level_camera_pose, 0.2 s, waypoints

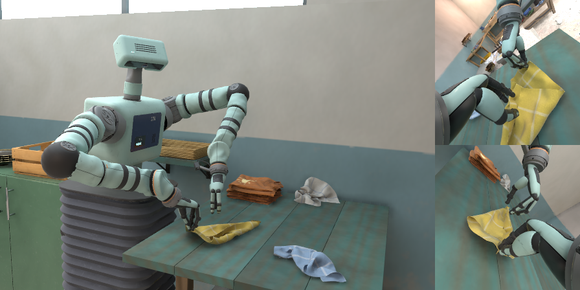R -71 465 1224, 15 99 8, 87 -17 46, 0, tips 11 34 106, 18 38 104, 3 39 106. L 3 432 1314, 0 100 -1, -5 1 100, 23, tips 11 -21 103, 21 -56 108, 2 -57 106. Base. Camera 1324, 0 16 99, 100 -3 0
R482616556515599508587483546000t500500500i500500500m500500500 L501608579500600499495501600023t500500500i500500500m500500500 B500500500

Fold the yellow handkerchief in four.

R482617556527595514584470544000t508543473i495477485m502486491 L500609576500600498498502600033t500504499i499492499m501496499
